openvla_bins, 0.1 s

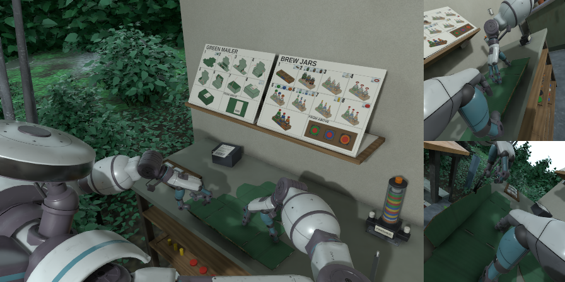R 183 336 1266, 7 88 47, -69 -29 66, 119, tips 22 -14 152, 30 130 154, 7 130 153. L -58 257 1298, 26 85 46, -97 24 8, 26, tips 24 -26 133, 25 -90 135, 8 -54 93. Camera 918, -7 -88 -46

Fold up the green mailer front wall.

128 128 128 128 128 128 255 128 128 128 128 128 128 128 128 128 125 128 127 128 142 131 56 128 128 128 128 128 128 128 128 128
